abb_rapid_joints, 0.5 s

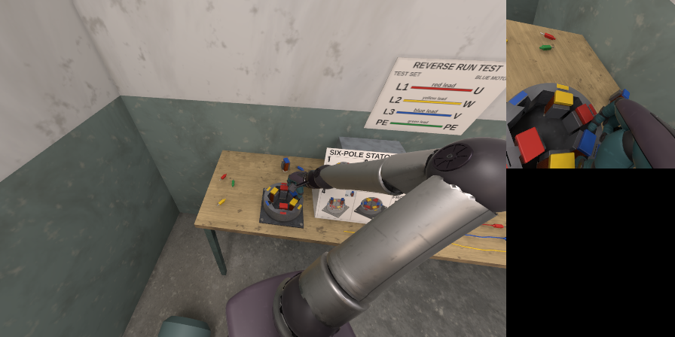R joints 77 36 50 121 -8 7 -38, 454 -164 81, -1 0 -100, 99 14 -1, 25, tips 15 18 124, 15 75 126, 7 43 71, -10 40 62, -22 40 56. Torso joints 648. Camera 19 131 735, 67 -18 -72, -26 -97 0
MoveAbsJ [76.5,35.7,50.4,120.9,-8.5,7.3,-38.2], vmax, fine, tool0;
g_MoveTo 25.3;
Set_thumb [15.3,18.4,124.1];
Set_index [15.2,74.5,125.6];
Set_middle [6.6,42.8,70.7];
Set_ring [-9.8,40.4,62.1];
Set_little [-21.5,39.7,55.8];
Set_torso [647.9];

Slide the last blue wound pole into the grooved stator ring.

MoveAbsJ [69.5,30.6,47.0,114.9,-7.2,11.7,-33.5], vmax, fine, tool0;
g_MoveTo 30.0;
Set_thumb [15.3,15.4,124.1];
Set_index [15.0,77.8,125.6];
Set_middle [6.6,43.5,73.4];
Set_ring [-9.8,40.6,65.8];
Set_little [-21.4,39.6,58.8];
